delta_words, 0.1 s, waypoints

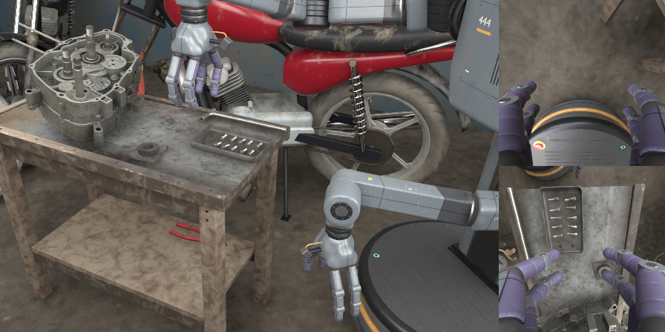R -119 439 1055, -1 100 1, -44 0 -90, 73, tips 22 -46 176, 22 46 176, -22 46 176, -22 -46 176. L 220 872 857, 0 100 0, -33 0 94, 151, tips 22 88 176, 22 -88 176, -22 -88 176, -22 88 176. Camera 1248, 1 52 86, 100 -2 0

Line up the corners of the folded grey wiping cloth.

R right 6 up 2 away 1 tipright 1 open 5t500498500i500503500m500503500r500497500 L down 1 near 1
